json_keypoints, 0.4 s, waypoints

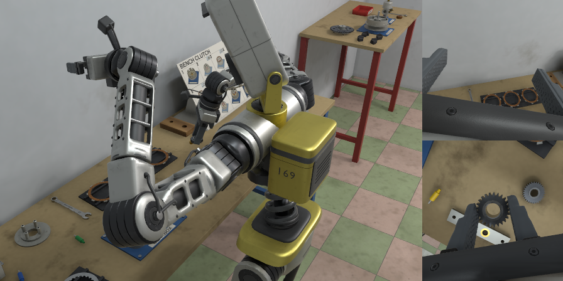R 358 -131 165, 25 22 -94, 66 -75 0, 38. L 344 260 571, 90 -31 -29, -36 -93 -11, 110. Base. Camera -391 888 956, 47 -70 -54, -83 -56 -1
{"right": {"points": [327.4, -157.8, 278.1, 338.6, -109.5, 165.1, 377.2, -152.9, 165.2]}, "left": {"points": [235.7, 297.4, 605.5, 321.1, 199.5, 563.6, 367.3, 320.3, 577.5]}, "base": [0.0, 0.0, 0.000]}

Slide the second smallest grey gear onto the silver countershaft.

{"right": {"points": [318.6, -20.9, 286.6, 329.6, 19.6, 173.8, 347.3, 9.8, 173.8]}, "left": {"points": [235.7, 297.7, 605.4, 321.0, 199.7, 563.5, 367.3, 320.4, 577.4]}, "base": [-0.2, -0.1, 0.000]}
